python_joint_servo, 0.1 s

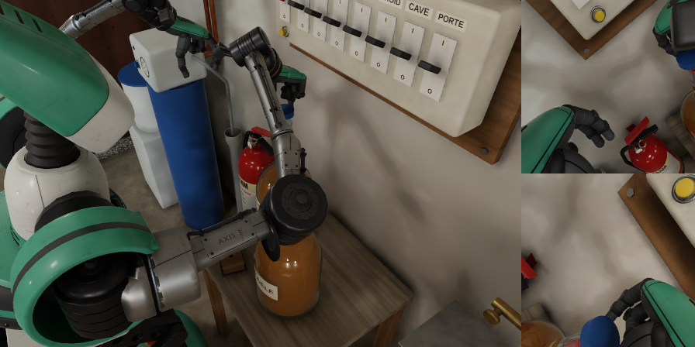R joints 97 8 -62 87 49 -95 41, 570 77 423, 5 -10 -99, 92 39 1, 27, tips 15 18 124, 15 75 125, 6 45 63, -10 42 56, -22 42 51. L joints 135 78 -86 126 89 -90 47, 450 267 488, -1 0 -100, -100 -1 1, 60, tips 15 -9 124, 24 -84 125, 6 -85 125, -10 -40 66, -21 -39 59. Torso joints 162. Base. Camera 125 -577 935, 36 65 -67, 85 -53 -5
right.servo_j([1.701, 0.141, -1.084, 1.522, 0.860, -1.663, 0.720])
right.gripper.move(0.027)
right.move_thumb(0.015, 0.018, 0.124)
right.move_index(0.015, 0.075, 0.125)
right.move_middle(0.006, 0.045, 0.063)
right.move_ring(-0.010, 0.042, 0.056)
right.move_little(-0.022, 0.042, 0.051)
left.servo_j([2.355, 1.370, -1.496, 2.193, 1.545, -1.574, 0.827])
left.gripper.move(0.060)
left.move_thumb(0.015, -0.009, 0.124)
left.move_index(0.024, -0.084, 0.125)
left.move_middle(0.006, -0.085, 0.125)
left.move_ring(-0.010, -0.040, 0.066)
left.move_little(-0.021, -0.039, 0.059)
torso.move(0.162)
base.move(0.000, 0.000, 0.000)

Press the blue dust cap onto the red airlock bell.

right.servo_j([1.682, 0.161, -1.081, 1.550, 0.859, -1.666, 0.736])
right.gripper.move(0.011)
right.move_thumb(0.017, 0.045, 0.117)
right.move_index(0.019, 0.048, 0.117)
right.move_little(-0.021, 0.042, 0.051)
left.move_thumb(0.015, -0.010, 0.124)
